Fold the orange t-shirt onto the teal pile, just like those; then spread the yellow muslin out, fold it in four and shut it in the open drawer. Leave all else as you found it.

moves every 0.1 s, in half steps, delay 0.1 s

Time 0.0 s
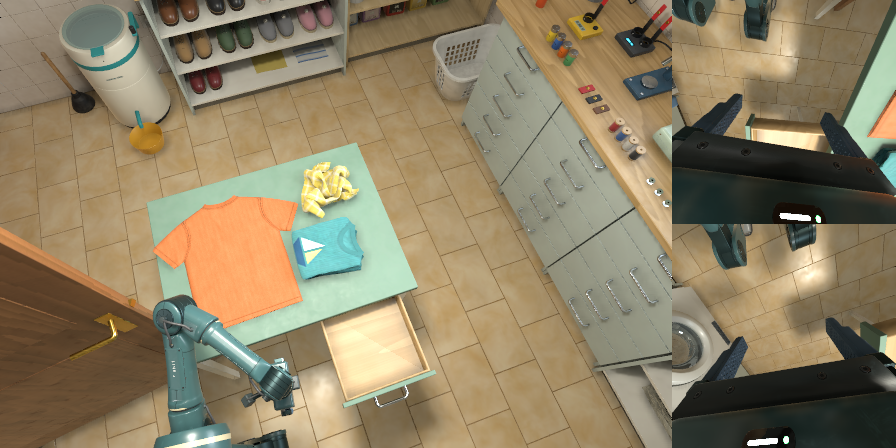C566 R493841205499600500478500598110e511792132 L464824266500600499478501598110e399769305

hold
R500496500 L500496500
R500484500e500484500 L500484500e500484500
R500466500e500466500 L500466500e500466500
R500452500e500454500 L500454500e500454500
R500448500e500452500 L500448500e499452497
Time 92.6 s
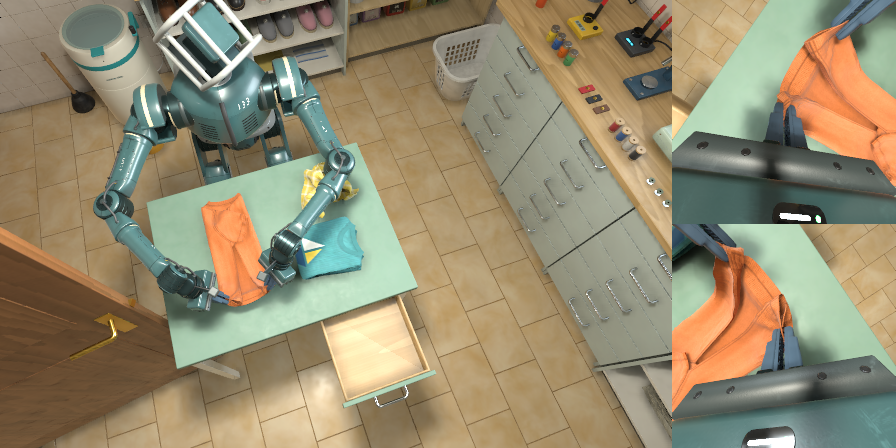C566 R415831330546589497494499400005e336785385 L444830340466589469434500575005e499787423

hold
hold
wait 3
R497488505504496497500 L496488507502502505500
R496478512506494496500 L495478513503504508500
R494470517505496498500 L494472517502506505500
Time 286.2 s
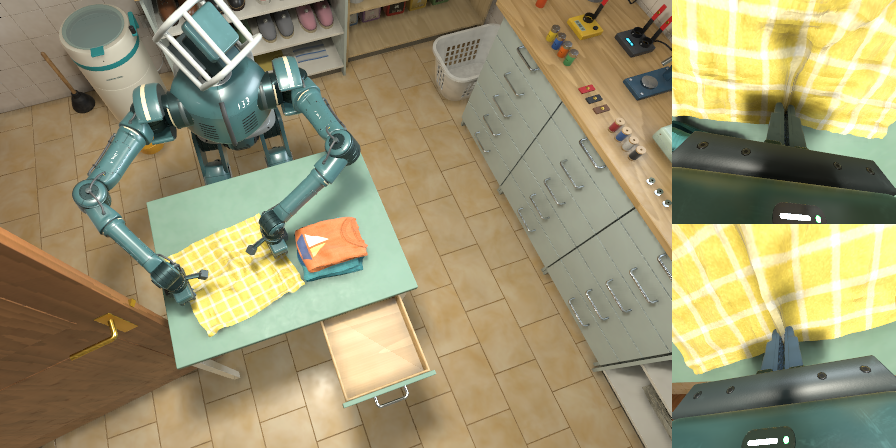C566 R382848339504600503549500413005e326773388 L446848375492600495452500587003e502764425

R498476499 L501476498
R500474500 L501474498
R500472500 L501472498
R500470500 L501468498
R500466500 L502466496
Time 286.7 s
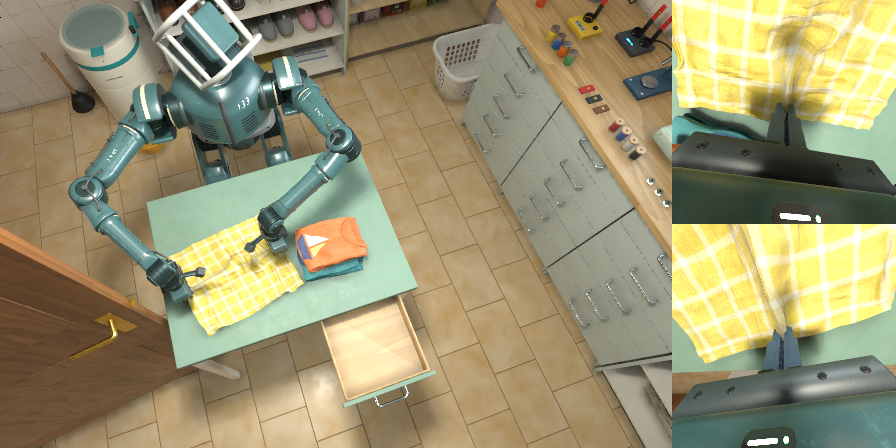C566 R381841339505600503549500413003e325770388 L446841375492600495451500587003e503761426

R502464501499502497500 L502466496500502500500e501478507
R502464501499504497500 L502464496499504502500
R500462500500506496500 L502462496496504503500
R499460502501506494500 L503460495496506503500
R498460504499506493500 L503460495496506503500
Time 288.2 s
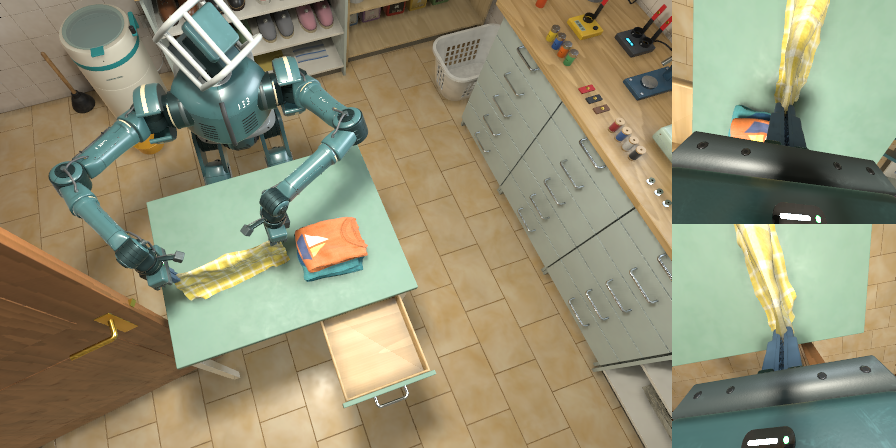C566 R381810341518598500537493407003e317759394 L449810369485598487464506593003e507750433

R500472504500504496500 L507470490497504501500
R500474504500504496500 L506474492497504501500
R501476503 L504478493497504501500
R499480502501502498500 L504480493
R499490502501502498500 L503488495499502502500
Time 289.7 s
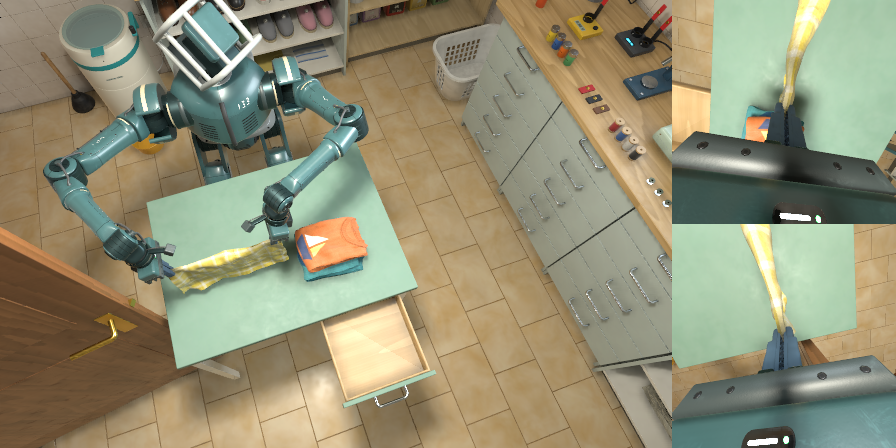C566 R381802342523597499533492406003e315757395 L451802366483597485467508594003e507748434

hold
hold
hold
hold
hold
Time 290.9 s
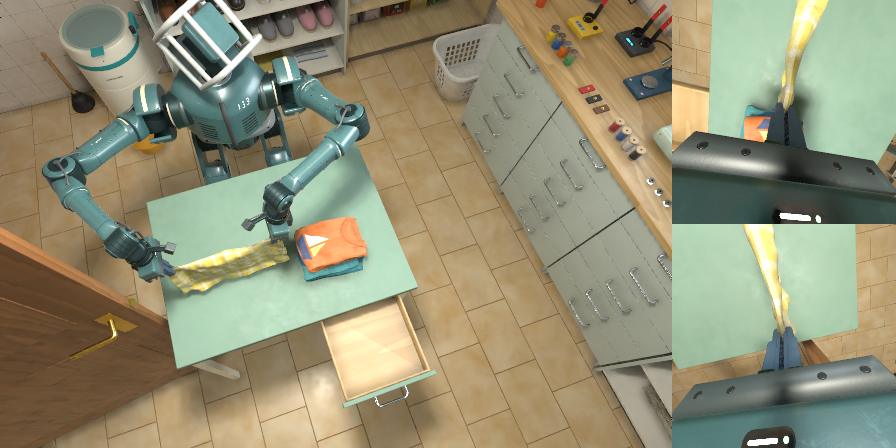C566 R380803344524597499533491406003e312759397 L450803369482597484467510594003e509748436

R493522523498500495500 L496522525496502503500
R492522525498498495500 L493522528496502503500
R490522529498498495500 L492522529496500503500
R489522530498500495500 L489522530496500503500
R488524532500500496500e470506523 L490524533496502503500
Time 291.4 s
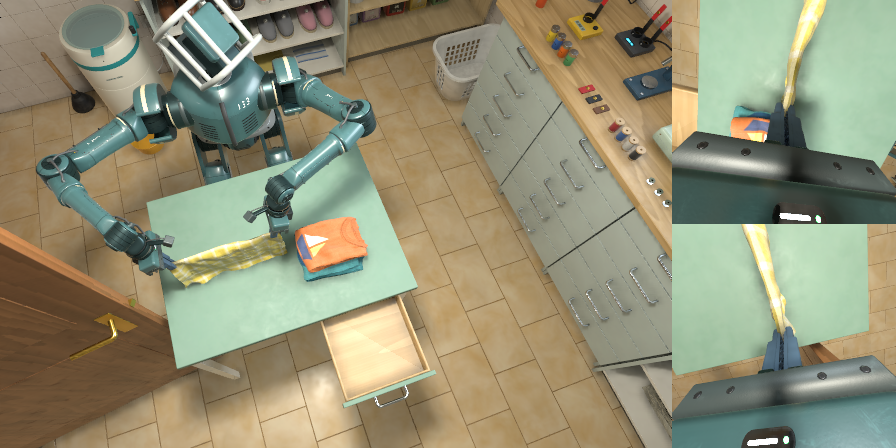C566 R378809351528596497533488406003e304763402 L449809376480596481467512594003e514749439

R487524534500500496500 L487524534496502503500
R487526534498498495500 L489526535496500503500
R487528534498498495500 L486528536496500503500
R489530535501500494500 L486530536496500503500
R489530535501500494500 L489530535496502503500
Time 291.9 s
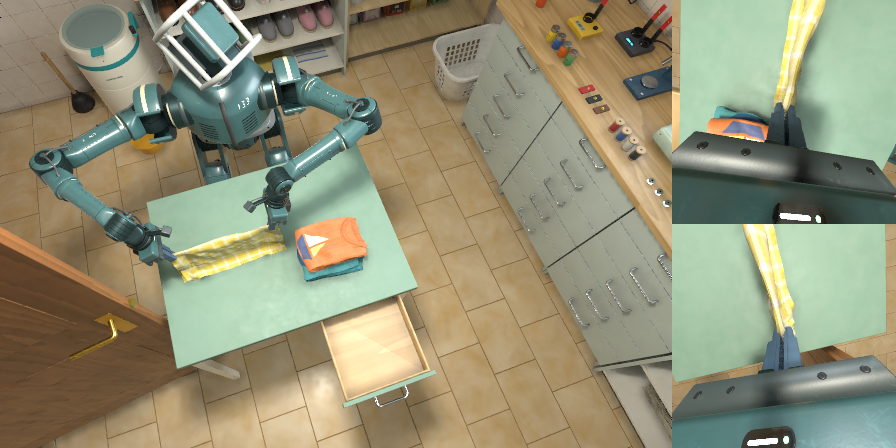C566 R375816360533594497533485407003e296766409 L445816385478595477468515593003e518751442

R487532534498498495500 L489532535496502504500
R487534534498498495500 L487532534496500504500
R487534534498500495500 L488532532496500503500e504502504
R487534534498500495500 L488536532496502503500
R488534532498498495500 L488534532495502502500
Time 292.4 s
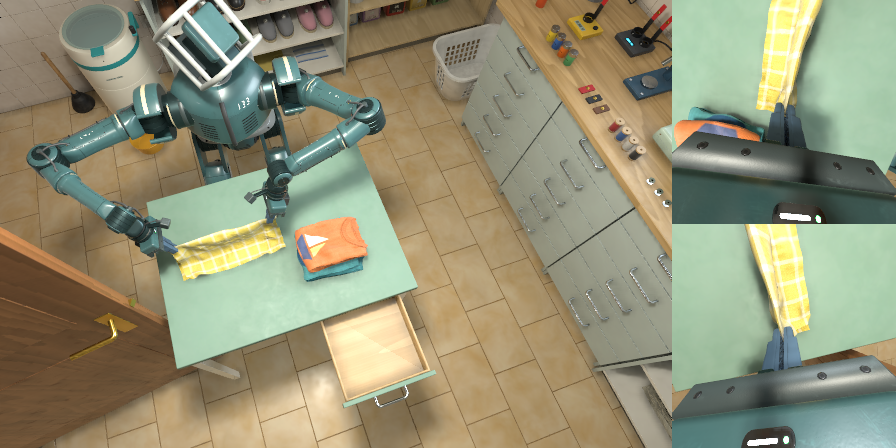C566 R371825370538592496533482407003e289771417 L442825394475593474468517593003e520753444

R490534533498498495500 L488534532496500503500
R489534530498500495500 L488534532496500503500
R489534530500500496500 L489534530496500503500
R489534530500500496500 L492534529496500503500
R490532529498498495500 L492532529496502503500
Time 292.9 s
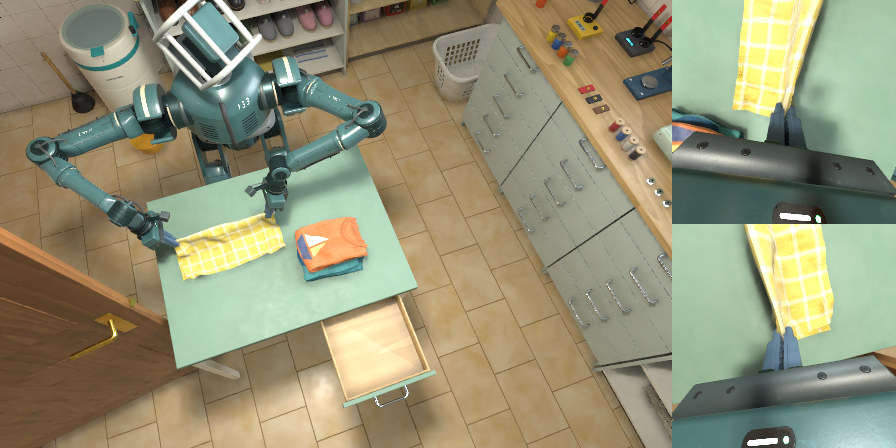C566 R368834378542590495533480408003e283775425 L439834403472591470468520593003e521758443

R490532529498498495500 L490530529495502502500
R491528527500500496500 L489528526495500502500
R491526527500500496500 L491526527496500503500
R490522524 L492522525
R490520524499500497500 L492520525497500501500e501518494
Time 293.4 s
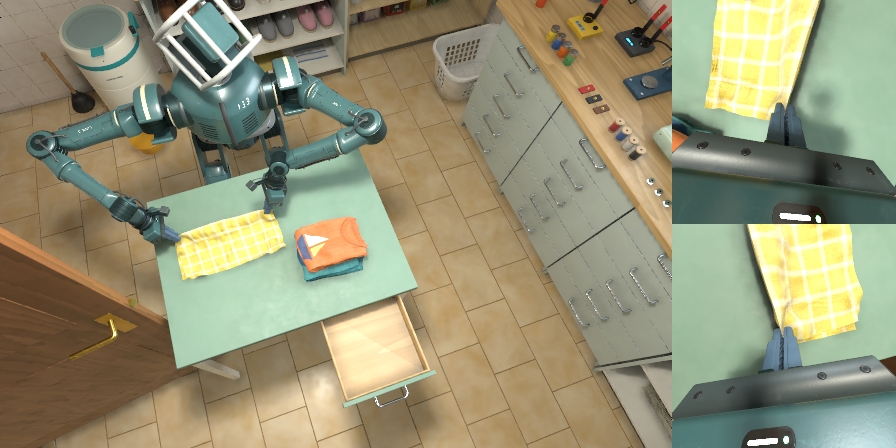C566 R366842386547588495532477408003e280777433 L437842411470590467468523592003e522765442

R491518522499500497500 L493518523e496518494
R493514523499498497500 L494514521499500502500e499516497
R495510520 L493512519
R496506512 L496506512
hold
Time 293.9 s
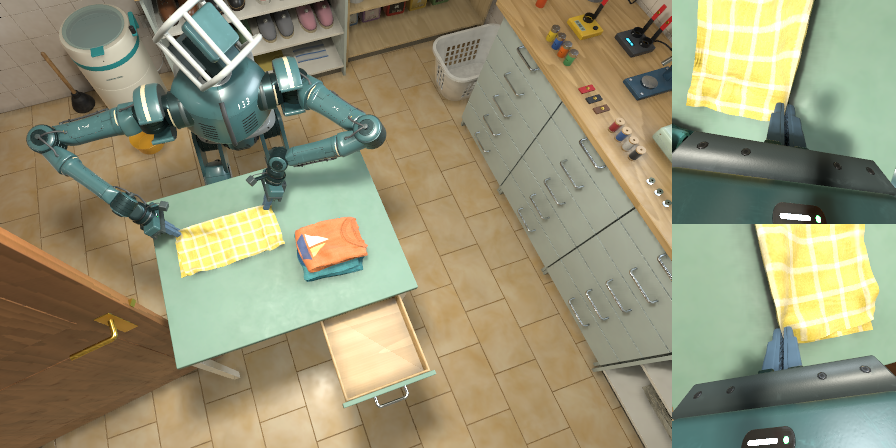C566 R364846392548587494532476408003e278778438 L435846416469589466468524592003e522769441

R500500500
hold
R500500500500500500516 L500500500500500500516
R497498505 L497498505502500501500
R496496512500500500526 L495496511505500503527
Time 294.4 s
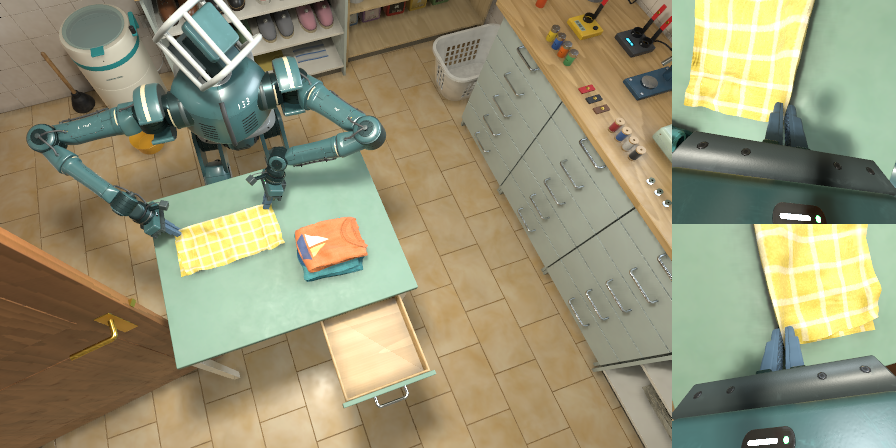C566 R363846392548587494532476408015e278778438 L434846417469589467468523592014e522769441

R496494512 L495494513508500502500
R495494509500502500509 L497492510511500501500
R496490504 L499490506509500500500
R496486503 L501488503507498499500
R496484500 L502486501505498498500
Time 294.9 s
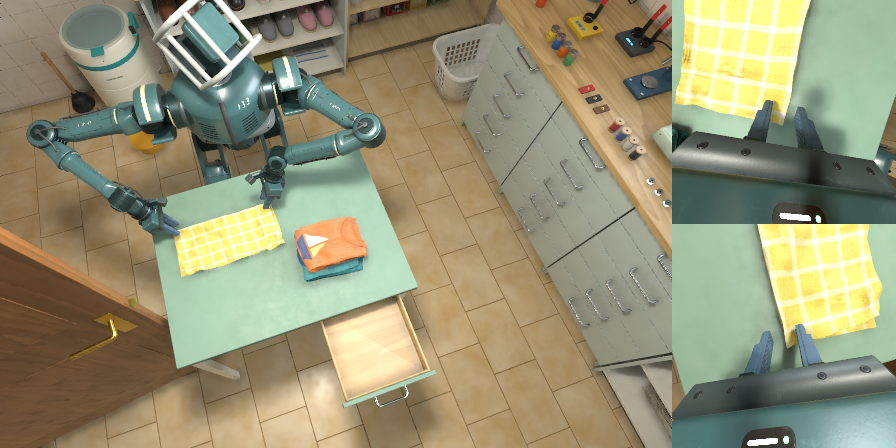C566 R362843394548587494532476408033e277778442 L434843419468591473467516593032e522766441

R496482500 L502484501507498499500
R496480498 L502484501507496499503
R496478498500498500503 L503482499507496499500e496478503
R494476499 L501482498509496500500e496476503
R494476499 L501480498509496500500e498480504
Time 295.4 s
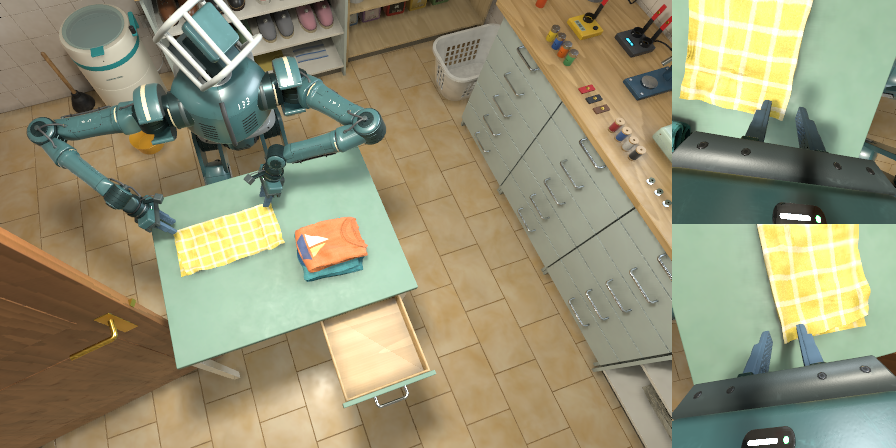C566 R361838394548587494532476408036e277778444 L434839419470593479464509593035e521761442

R496474500503502499500 L500480500509494500500e501484503
R496472500507502499500 L501480498506490501503e498484504
R494470499510500498500 L498478495504482500500
R494468499510500498503 L493476492505476498500
R494466499510500498500 L490474488505472498500
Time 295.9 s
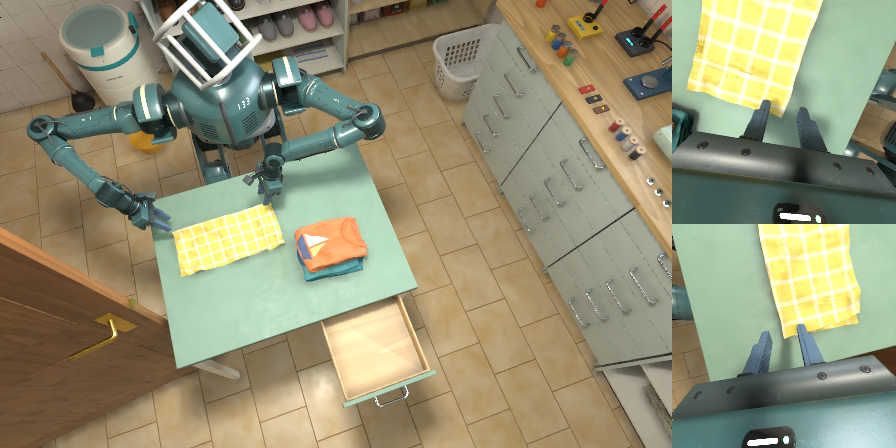C566 R359830394549587499531481407038e277778445 L434833418472594481452504588038e519756441

R493466501512502499500 L488474483504472500500
R493464501512502499500 L484472478504472500500
R493464501512500499500 L483472476504472497504
R493464501512500499500 L480474474504470497500
R493464501512502499500 L479476471504470500500
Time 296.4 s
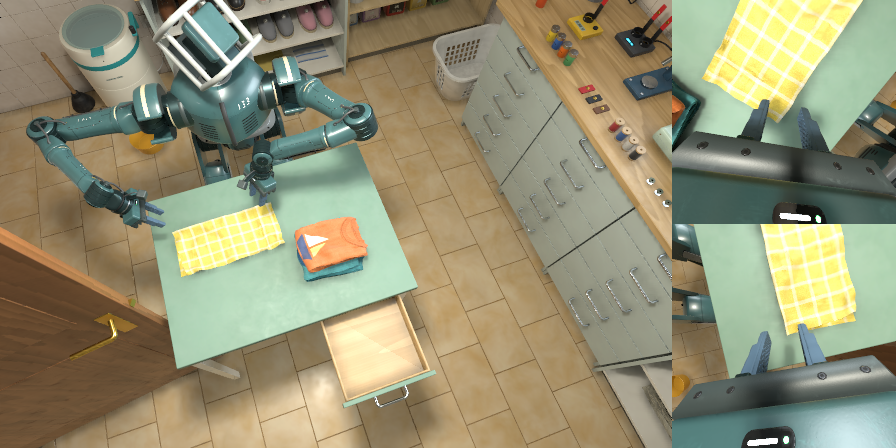C566 R357820394550586508531491405039e277777443 L430825412480595478430502572042e512751436

R493464501510502498500 L478480473504470500500
R495466502510500498500 L478482473505470498503e459478479
R495466502510500498500 L478488473505470498500
R495468502508502497500 L480494474504470497500
R495468502505502498500 L480498477503468499500
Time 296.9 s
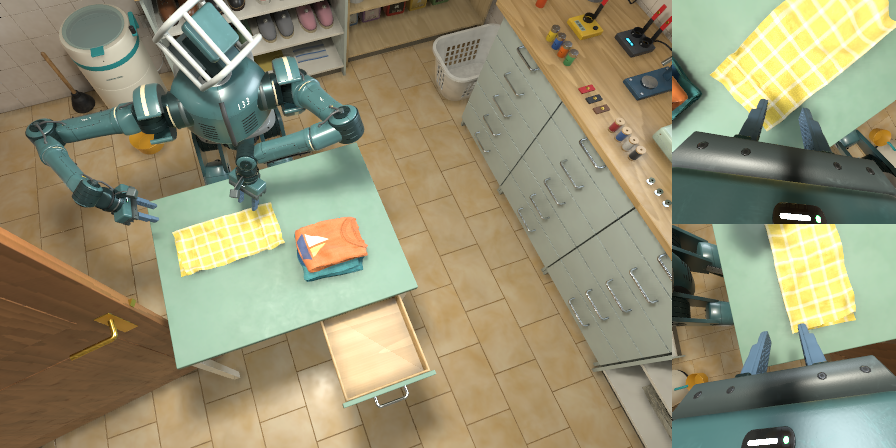C566 R356811394551585515529499404039e277777441 L424822405488597478413500549045e502747431

R494470504504502497500 L480498478504470500500
R494470504502502496500 L481500479504470500500
R494472504500502496500 L481500479504470500503
R496472504500502496500 L481502479504470500500
R496474504 L481502479504472500500
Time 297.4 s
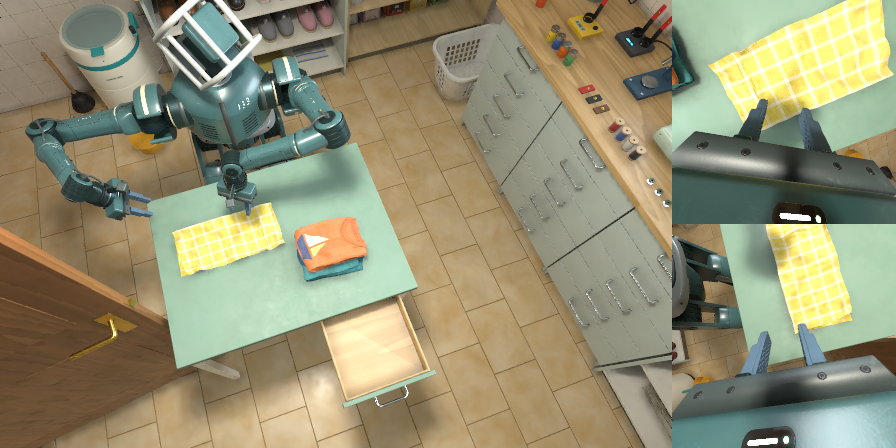C566 R354803395554583515527500404039e277777442 L418822399494598479402499522048e493746426

R496474504502500496500 L480502481504472500500
R496474504502500496500 L480502481504474500500
R496478504502502496500 L482502482503474499500
R497478505 L481502484503474499500
R497480505499502497500 L481502484504476500500
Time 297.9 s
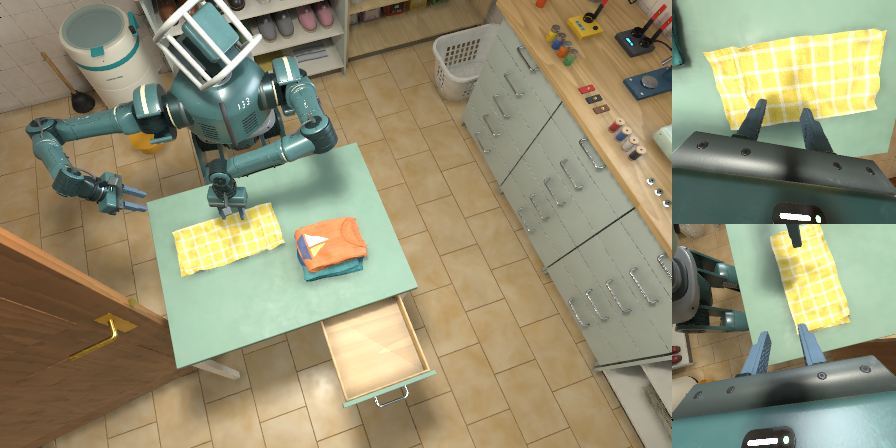C566 R353796397556581516526500404039e277777443 L413822394500598482400499497048e484746422

R498480504500502496500 L483504485504478502500
R496482503 L485504486502478501500
R496482504501502498500 L485504486503478499500
R497484505 L485504486503480499500
R498486504501500498500 L486504488503482499500
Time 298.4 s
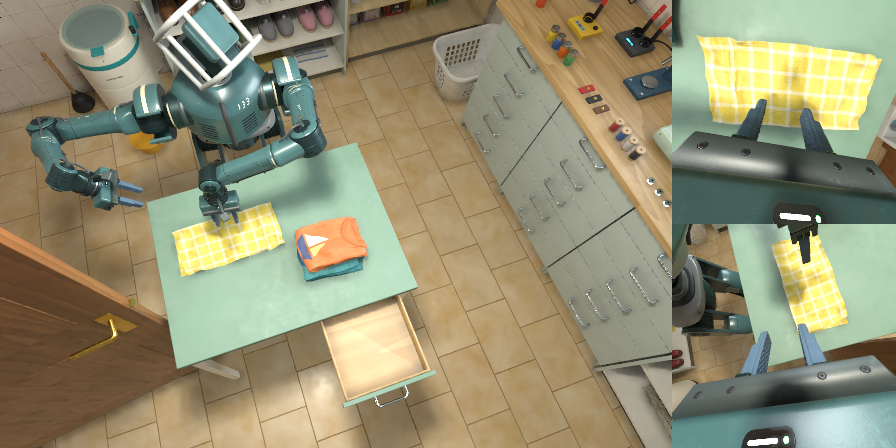C566 R352791398558580515525500403039e277777444 L409823390503599485403500476048e477748420

R498488504502500496500 L488504489502484501500
R498490504 L489504490502486501500
R499494502
L498502499
hold
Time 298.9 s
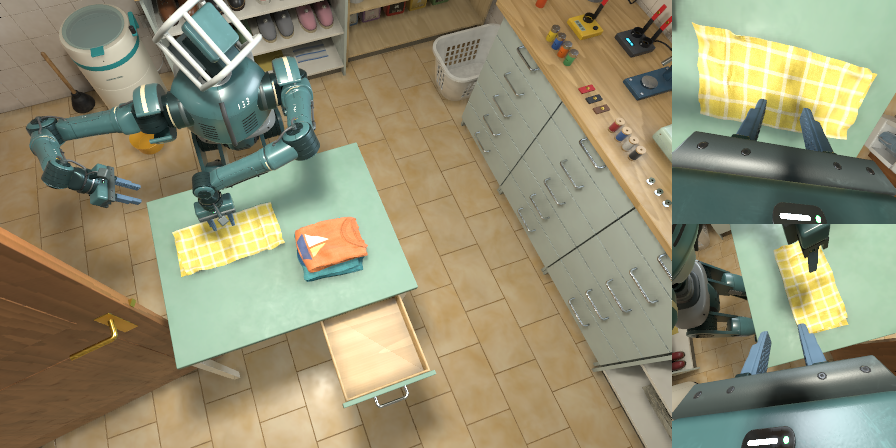C566 R352789398560579515525500403039e277777444 L407824388505599487406500467048e473749419

hold
L498510499502500501503
L496522498504500502504
L497532496506500501500
L497538496506500501500
L496542498505500503500
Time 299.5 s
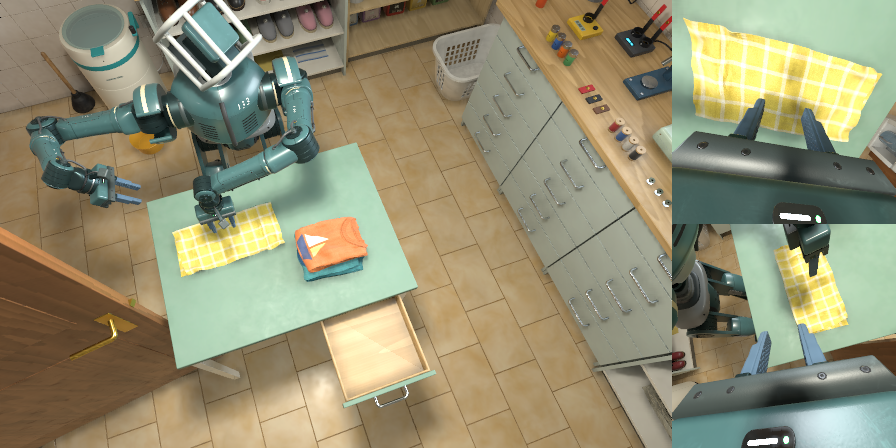C566 R352789398560579515525500403039e277777444 L406829388504599490406500467052e472753417

L496544498505500503503
L499544497505500503500
L499544497505500503500
L498542499505500503500
L500540500
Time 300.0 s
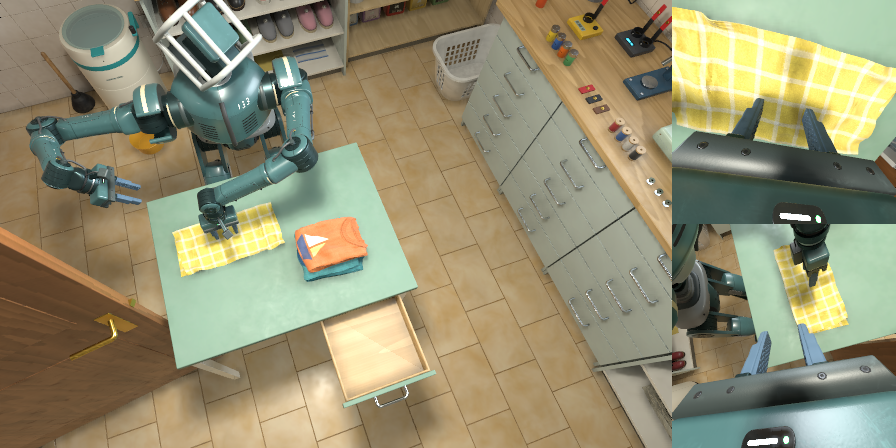C566 R352789398560579515525500403039e277777444 L406841387501600495406500467055e471762415

L500534500502500501500
L500526500
L500518500
L500512500
L500508500
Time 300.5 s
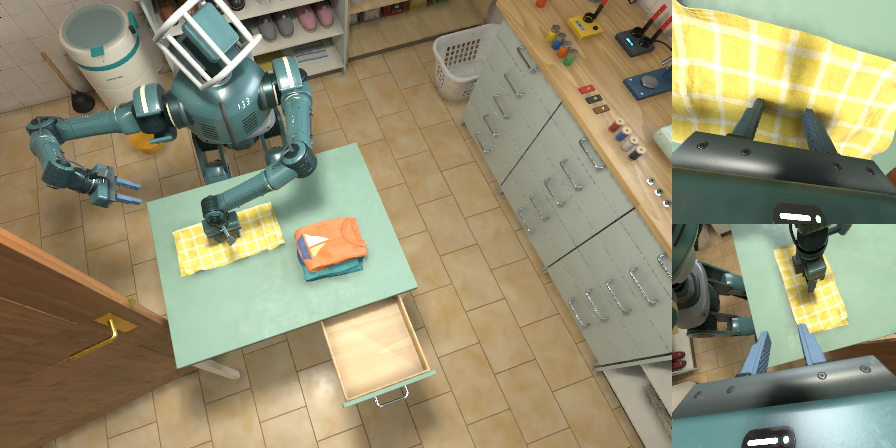C566 R352789398560579515525500403039e277777444 L406848387501600497406500467055e471766415

hold
L500504500500500500493
hold
hold
hold
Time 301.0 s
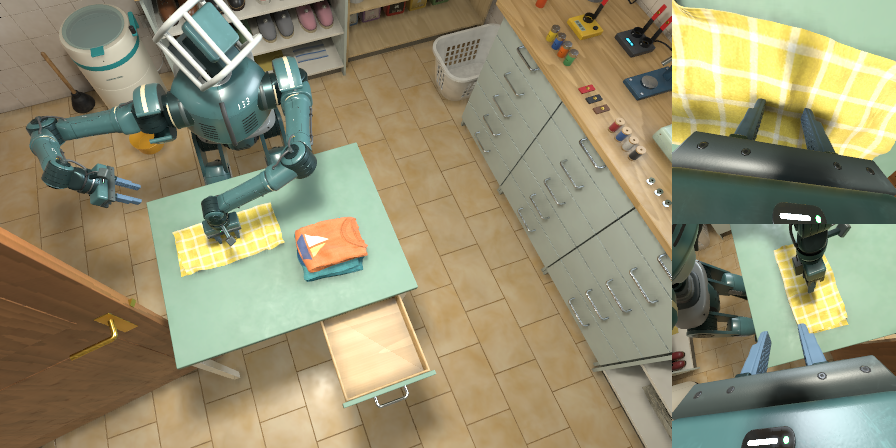C566 R352789398560579515525500403039e277777444 L406849387501600497406500467049e471766414

L500504500500500500495
hold
hold
L500504500500500500493
hold
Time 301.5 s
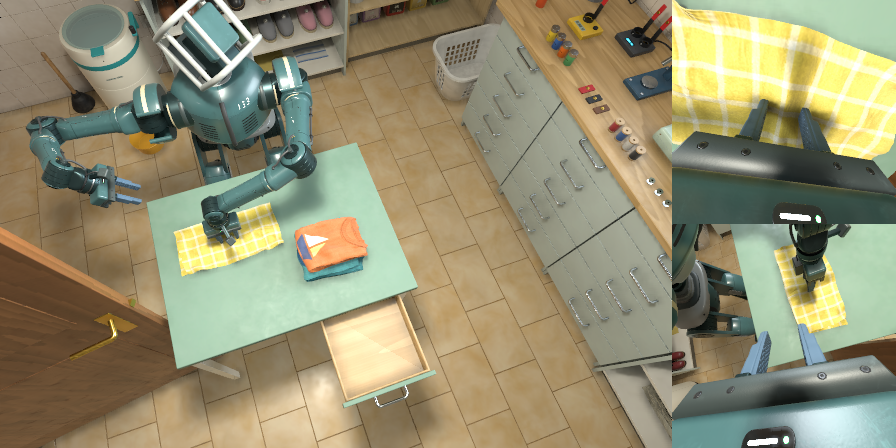C566 R352789398560579515525500403039e277777444 L406849387501600497406500467040e470766414

L500504500500500500495
hold
L500504500500500500493
hold
L500504500500500500495
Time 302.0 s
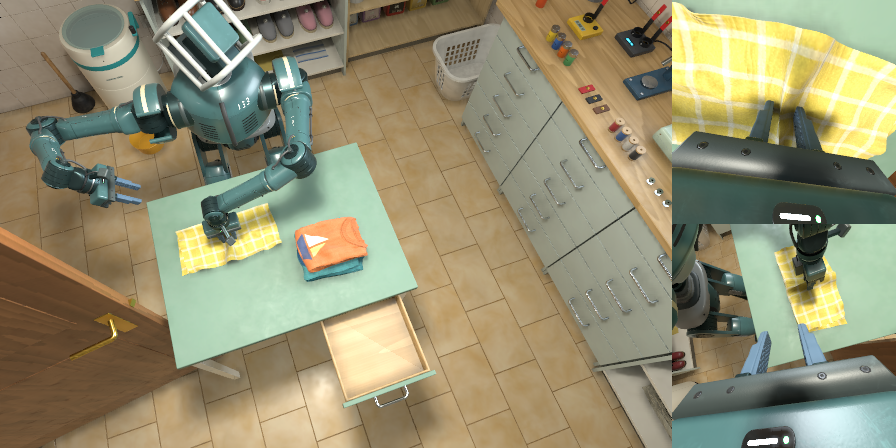C566 R352789398560579515525500403039e277777444 L406849387501600497406500467027e470766414

hold
L500504500500500500493
hold
L502504501500500500492
L502504501500500500492
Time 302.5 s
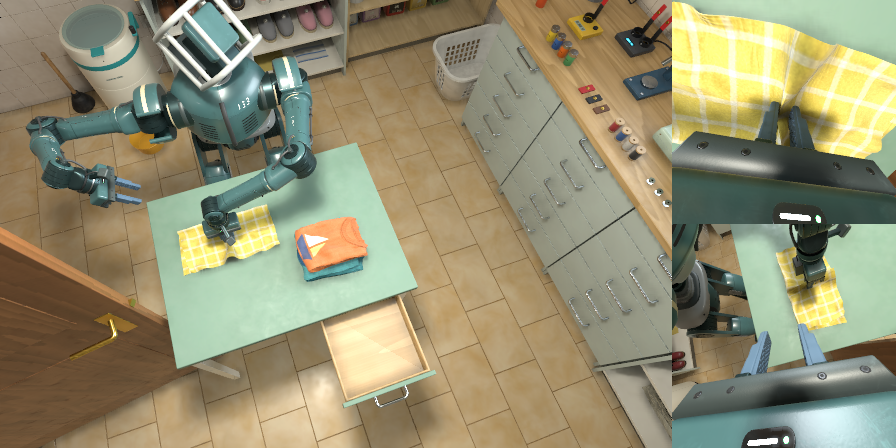C566 R352789398560579515525500403039e277777444 L405849387501600496406500467013e470766414

hold
hold
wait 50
L502498501
L502490501
L500482500
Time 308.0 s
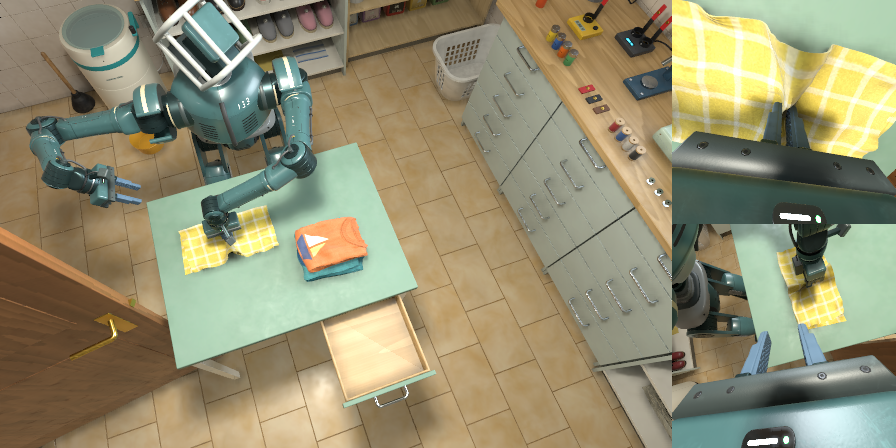C566 R352789398560579515525500403039e277777444 L406848387501600496406500467008e471765415

L500478500
L500474500500500500495
L500472500
L500468500
L500466500
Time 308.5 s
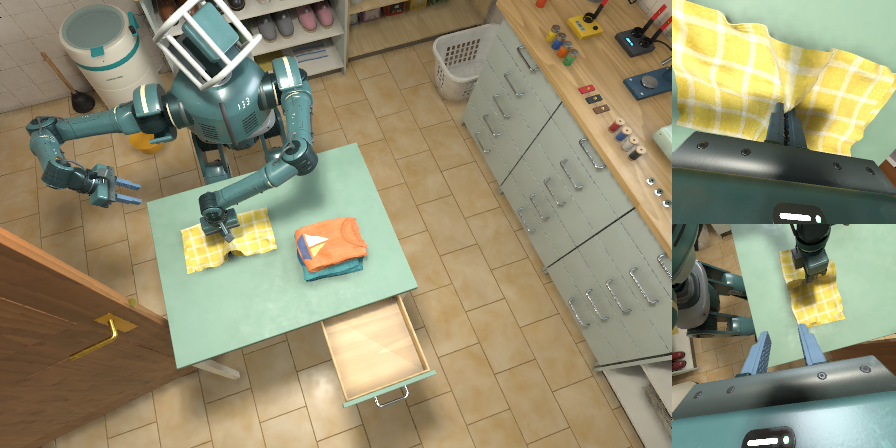C566 R352789398560579515525500403039e277777444 L406841387501600496406500467003e472761415

L500462500
L500462500
L500458500
L500458500
L500456500
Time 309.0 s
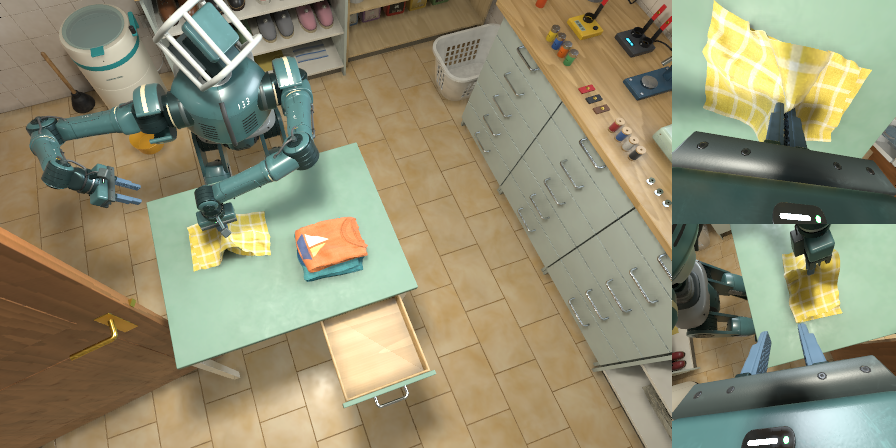C566 R352789398560579515525500403039e277777444 L405830387501600496406500467003e473756417

L502456501
L502456501498500499500
L502456501
L502454501498500499500
L504454502498500499500
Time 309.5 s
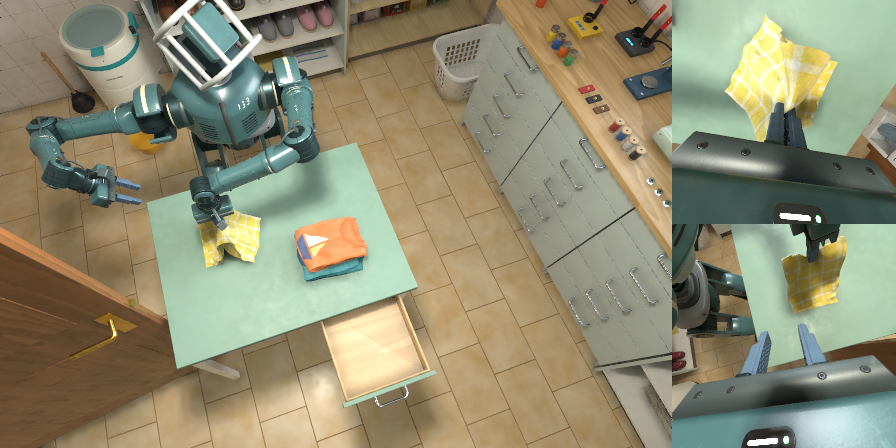C566 R352789398560579515525500403039e277777444 L406818387502600495406500467003e474750419

L503458504498500499500
L504458502498500499500
L504458502498500499500
L504460502498500499500
L504464502498500499500
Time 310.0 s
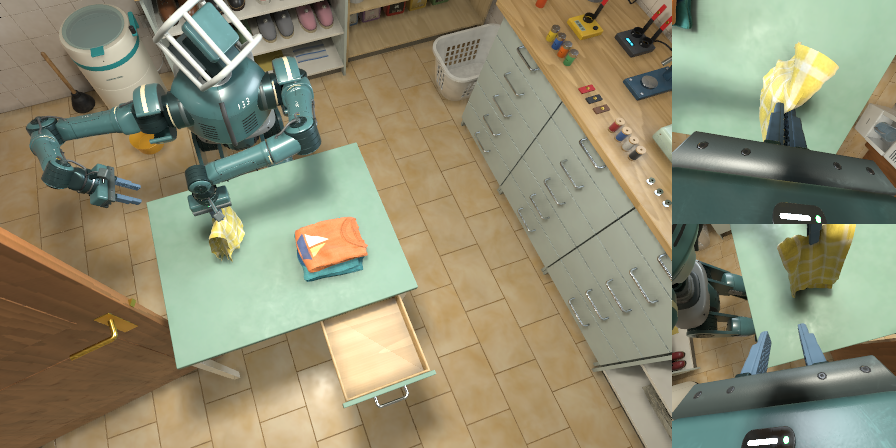C566 R352789398560579515525500403039e277777444 L407807388502600493406500467003e475744421

L504464502
L503468504498500499500
L504472502
L504474502
L502478501
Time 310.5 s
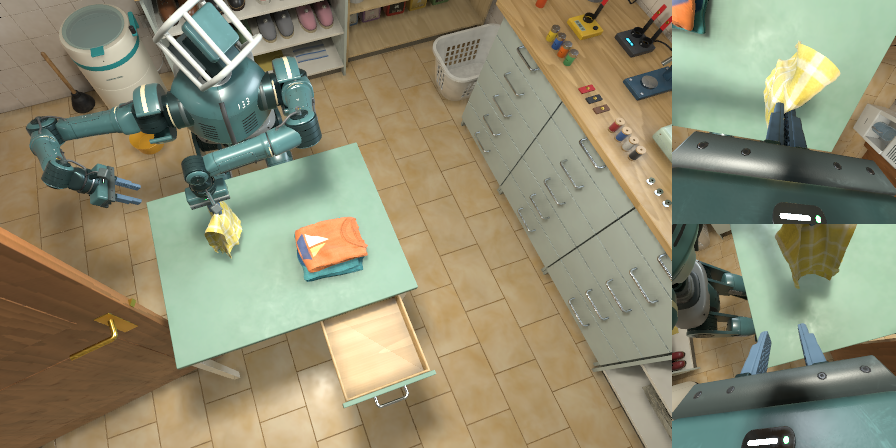C566 R352789398560579515525500403039e277777444 L408798389503600492406500467003e475740423

L502488501
hold
hold
L500500500
hold
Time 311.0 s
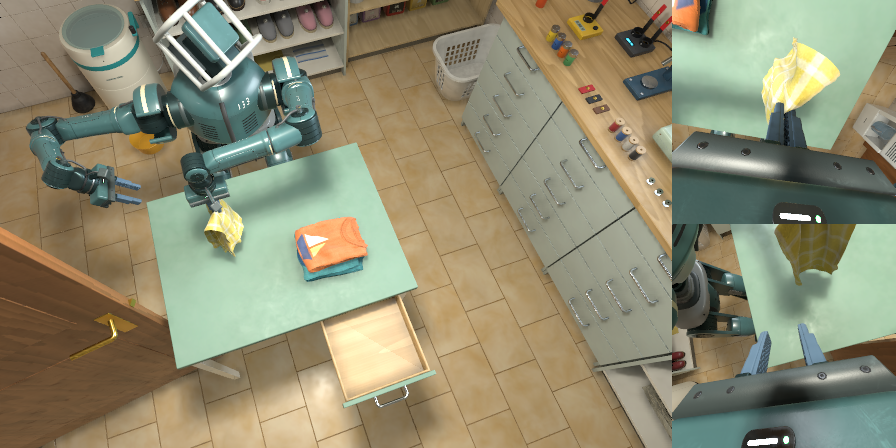C566 R352789398560579515525500403039e277777444 L408796389503600492406500467003e476739424

hold
hold
hold
hold
hold
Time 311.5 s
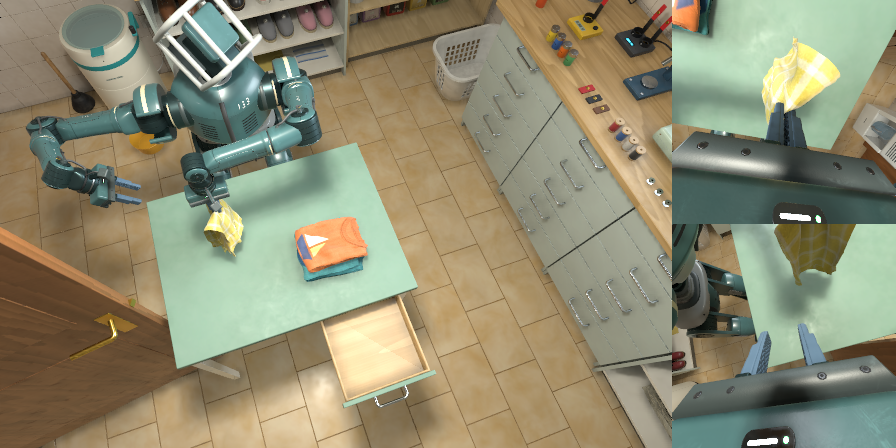C566 R352789398560579515525500403039e277777444 L408796389503600492406500467003e476739424

hold
hold
hold
hold
hold
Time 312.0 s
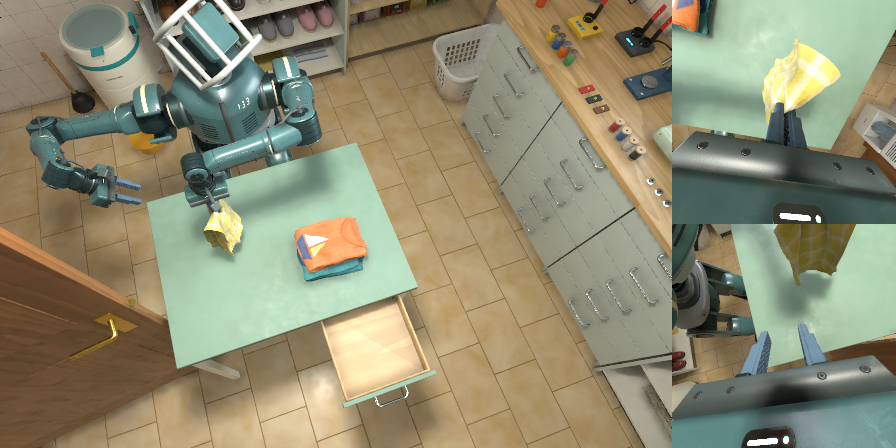C566 R352789398560579515525500403039e277777444 L408797389503600492406500467003e476739424

hold
hold
hold
hold
hold
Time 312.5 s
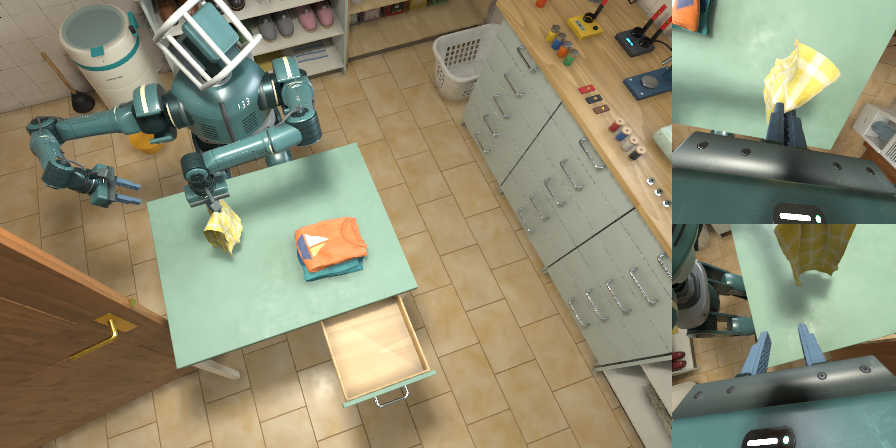C566 R352789398560579515525500403039e277777444 L408797389503600492406500467003e476739424

hold
hold
hold
hold
hold
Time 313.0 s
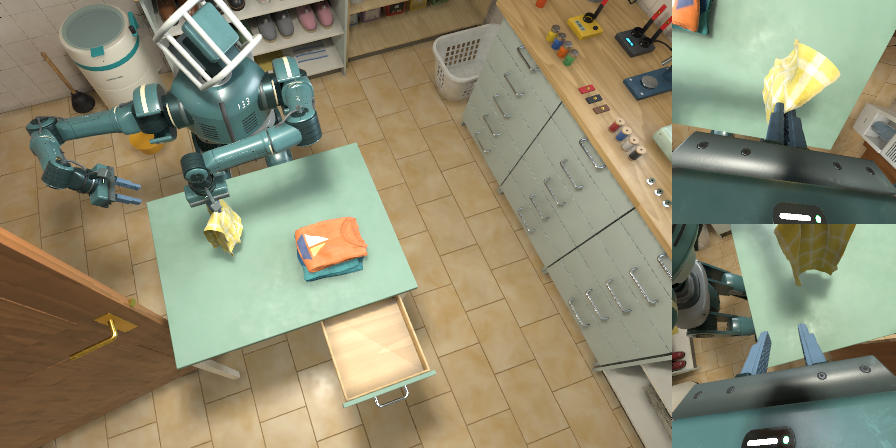C566 R352789398560579515525500403039e277777444 L408797389503600492406500467003e476739424

hold
hold
hold
hold
hold
L487500498502500501500
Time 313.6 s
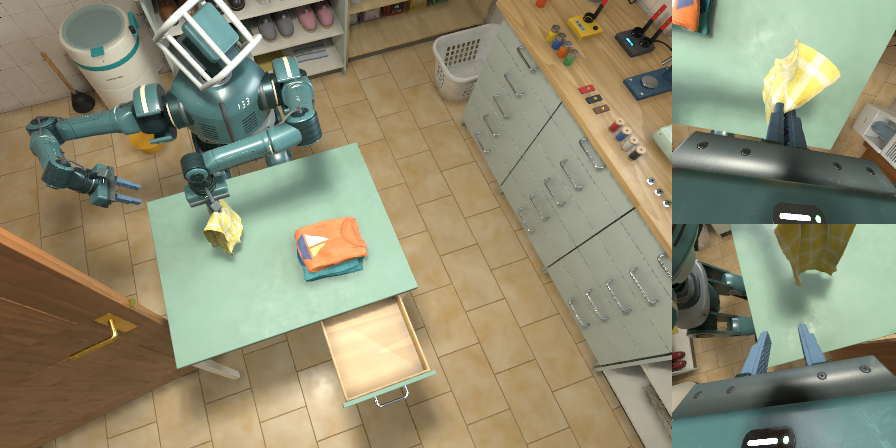C566 R352789398560579515525500403039e277777444 L408797389503600492406500467003e476739424

L478500495504500502500
L473500495505500503500
L471500494507500504500
L473502495507500504500
L475502496508500502500
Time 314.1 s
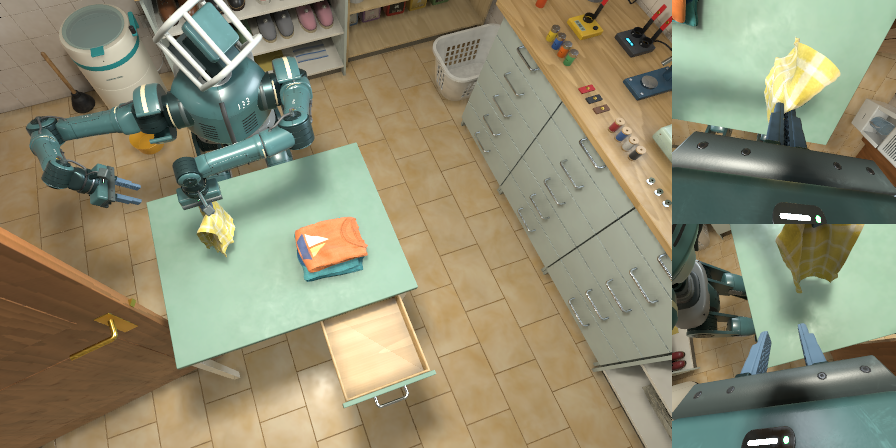C566 R352789398560579515525500403039e277777444 L401797387501600498406500467003e469742422

L477502497508500502500
L478502495509500505500
L481504497509500505500
L486504497510500503500
L487506498510500503500
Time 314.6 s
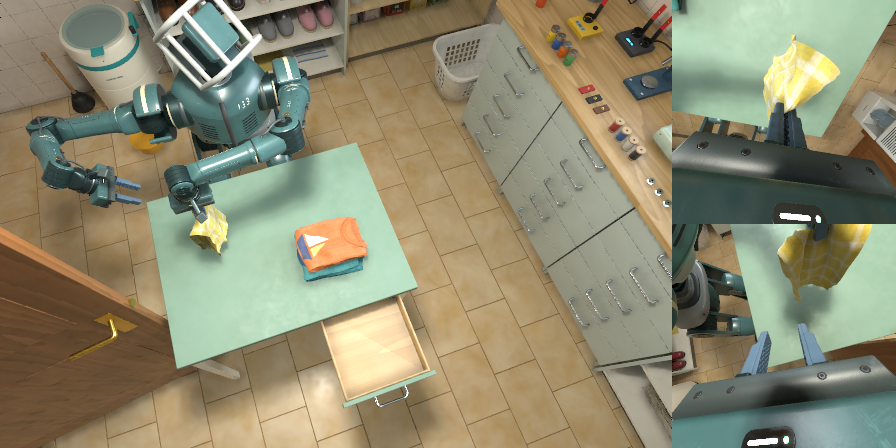C566 R352789398560579515525500403039e277777444 L396797387498600506406500467003e463745420

L489506499511500505500
L493508501511500505500
L498508499509500505500
L507514504504500504500
L517522506500500504500
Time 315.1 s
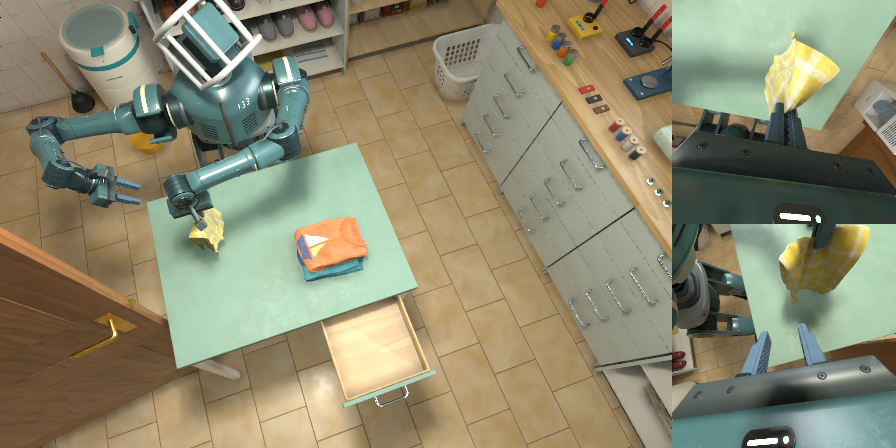C566 R352789398560579515525500403039e277777444 L395800387494599514406499467003e463749418

L528530507497500505500
L533534510498500508500
L534534513498500508500
L532532512497500505500
L530530511496500507500
